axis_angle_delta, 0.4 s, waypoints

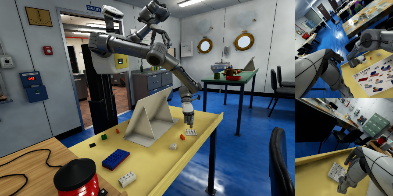R 645 -188 44, 1 -9 -100, 16 -98 9, 26, tips 15 21 122, 17 80 124, 7 47 80, -11 44 71. L 433 -41 542, -9 5 -99, -97 21 10, 104, tips 9 10 133, 25 -112 135, 6 -113 135, -11 -113 131. Base. Camera 683 -1054 477, -32 91 -27, 95 31 -8

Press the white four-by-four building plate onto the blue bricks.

right position: 0.2 0.1 -3.6; rotation: 0.35 -0.65 0.68 0.6; gripper: 2.5; thumb: 0.0 0.0 0.0; index: 0.0 0.0 0.0; middle: 0.0 0.0 -0.1; ring: 0.0 0.0 0.0
